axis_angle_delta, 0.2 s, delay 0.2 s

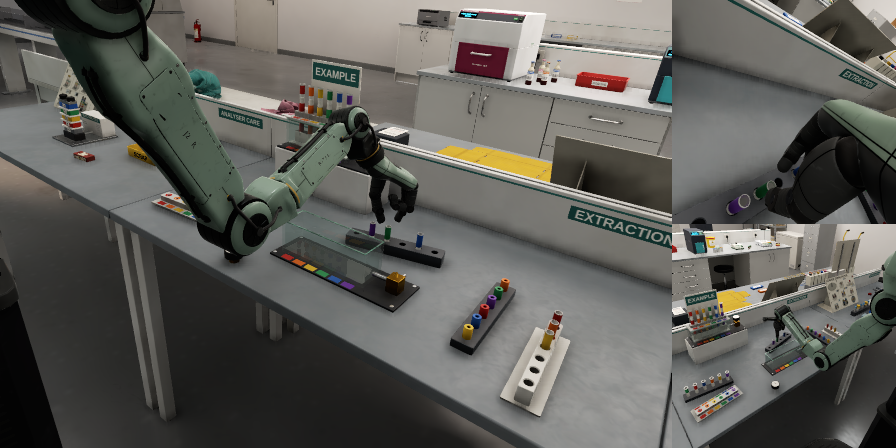R 707 69 95, 0 0 -100, 88 -47 0, 11, tips 19 35 149, 20 78 150, 8 52 89, -13 48 80. Base. Camera -93 -591 587, 61 65 -45, 74 -66 5

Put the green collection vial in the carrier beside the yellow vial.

position: -0.1 -0.1 -1.7; gripper: 1.1; thumb: 0.0 0.0 0.0; index: 0.0 -0.1 0.0; middle: 0.0 0.0 0.0; ring: 0.0 0.0 -0.1
base: 0.0 0.0 0.0
